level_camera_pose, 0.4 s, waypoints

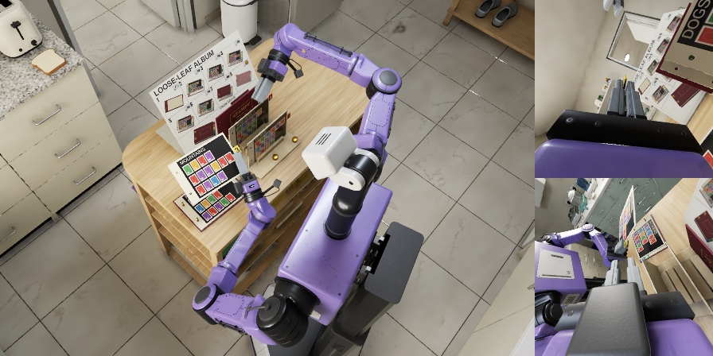R 10 1141 954, -44 51 -74, -47 57 67, 16. L -56 1260 802, -40 -45 80, -13 89 44, 7. Base. Camera 1453, 3 87 50, 100 -3 0
R502785489456551426453557567016 L486815451460455580487589544007 B500500500

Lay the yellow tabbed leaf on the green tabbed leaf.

R522804505454560435434526571016 L483830449447486583515596526000
